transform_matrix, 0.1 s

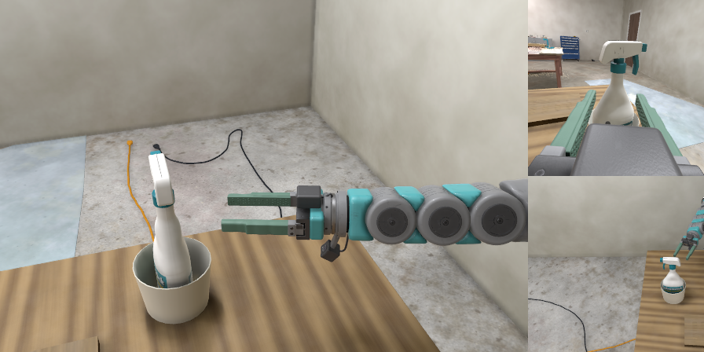R 661 -11 1030, 100 -1 -4, -1 -100 -1, 56. Camera 570 597 1483, 6 -84 -53, -100 -7 0
matrix: 0.037 -0.014 0.999 0.661 -0.007 -1.000 -0.014 -0.011 0.999 -0.006 -0.037 1.030; gripper: 0.056

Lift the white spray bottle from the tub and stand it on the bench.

matrix: 0.005 -0.011 1.000 0.671 -0.002 -1.000 -0.011 -0.007 1.000 -0.002 -0.005 1.030
